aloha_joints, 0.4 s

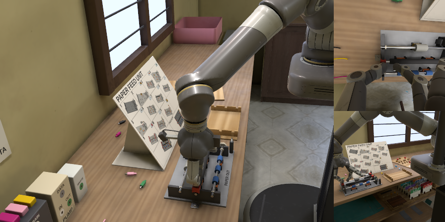R joints -78 56 -27 76 5 67 114, 371 566 79, 1 -7 -100, 10 -99 7, 14, tips 0 -17 173, 30 124 157, 0 20 178, -30 122 159. Torso joints 783. Base. Camera 147 1275 686, 35 -81 -46, -93 -37 -6
[-1.366, 0.980, -0.463, 1.321, 0.084, 1.169, 1.994, 0.09, 0.000, -0.017, 0.173, 0.030, 0.124, 0.157, 0.000, 0.020, 0.178, -0.030, 0.122, 0.159, 0.783, 0.000, 0.000, 0.000]

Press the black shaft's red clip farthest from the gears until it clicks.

[-1.371, 0.986, -0.471, 1.312, 0.060, 1.203, 1.996, 0.18, 0.000, -0.031, 0.180, 0.030, 0.124, 0.157, 0.000, 0.020, 0.178, -0.030, 0.125, 0.157, 0.782, 0.000, 0.000, 0.000]
